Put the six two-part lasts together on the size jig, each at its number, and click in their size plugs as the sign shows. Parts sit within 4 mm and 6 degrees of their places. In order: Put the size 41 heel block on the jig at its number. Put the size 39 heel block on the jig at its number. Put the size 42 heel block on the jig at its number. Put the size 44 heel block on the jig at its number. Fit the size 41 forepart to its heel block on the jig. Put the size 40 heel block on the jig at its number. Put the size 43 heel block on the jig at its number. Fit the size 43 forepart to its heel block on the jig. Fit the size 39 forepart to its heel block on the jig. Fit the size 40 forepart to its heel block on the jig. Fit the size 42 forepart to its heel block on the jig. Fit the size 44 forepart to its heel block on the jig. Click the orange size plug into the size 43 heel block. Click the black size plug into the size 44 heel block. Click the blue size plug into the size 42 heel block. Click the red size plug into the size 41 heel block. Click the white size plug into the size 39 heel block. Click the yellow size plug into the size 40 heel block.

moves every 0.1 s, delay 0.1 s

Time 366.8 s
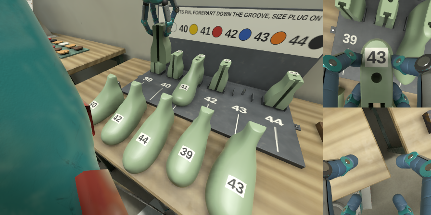C544 R614527213526595518486522404065t500460623i539500623m500539623r461500623e608455135 L507522359511593534589475539043t500527622i528500622m500471622r472500622e433467352 E551543

L551487492500504499500
L552488492500504499500
L552488493500504500500
L552487493501504500500
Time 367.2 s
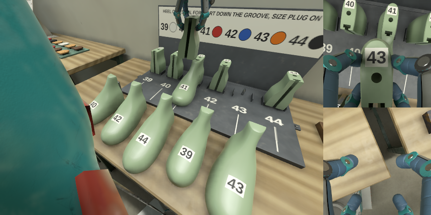C544 R614527213526595518486522404065t500460623i539500623m500539623r461500623e608455135 L530517356513594533591475534043t500527622i528500622m500471622r472500622e456472355 E551543

L551488492501504499500
L551491492500504499500
L553495492500504499500
L552500493500504499500
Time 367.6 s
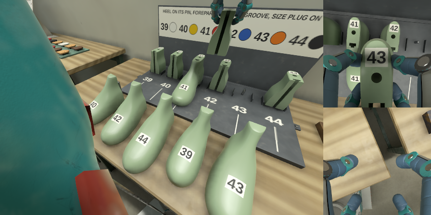C544 R614527213526595518486522404065t500460623i539500623m500539623r461500623e608455135 L553514353515594532593476529043t500527622i528500622m500471622r472500622e478473350 E551543

L550507493500504499500
L547515493501504499500
L541526494501503499500
L534536495500503500500
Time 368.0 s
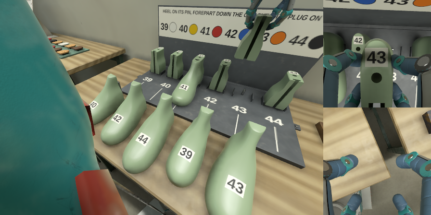C544 R614527213526595518486522404065t500460623i539500623m500539623r461500623e608455135 L575520350517593531594475523043t500527622i528500622m500471622r472500622e497476340 E551543

L523544496
L514546498501501499500
L506540499
L501528499
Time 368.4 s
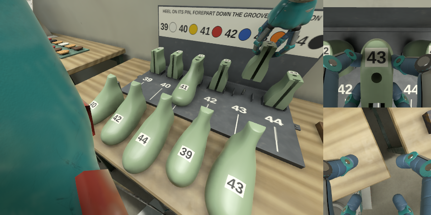C544 R614527213526595518486522404065t500460623i539500623m500539623r461500623e608455135 L585541349517593531595476521043t500527622i528500622m500471622r472500622e504485333 E551543

L499514499
hold
hold
hold
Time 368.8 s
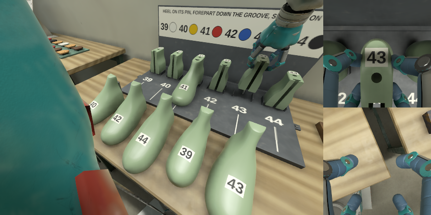C544 R614527213526595518486522404065t500460623i539500623m500539623r461500623e608455135 L585545349518593531595475521043t500527622i528500622m500471622r472500622e504487332 E551543

hold
L499498499
L499500500499500500500
L499501500
L499502499
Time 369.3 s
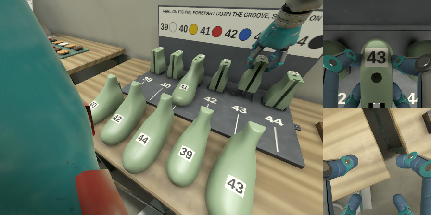C544 R614527213526595518486522404065t500460623i539500623m500539623r461500623e608455135 L585546350518594530595475521043t500527622i528500622m500471622r472500622e504488332 E551543

L499502499500501500500
L499502499
L499503499
L499503499
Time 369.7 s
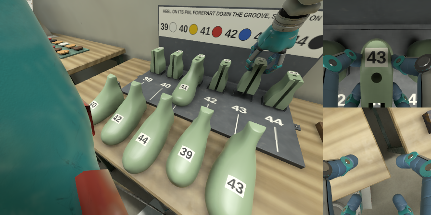C544 R614527213526595518486522404065t500460623i539500623m500539623r461500623e608455135 L585549350518594530595476520043t500527622i528500622m500471622r472500622e504489332 E551543

L499502499
L499502499
L499503499
L499502499
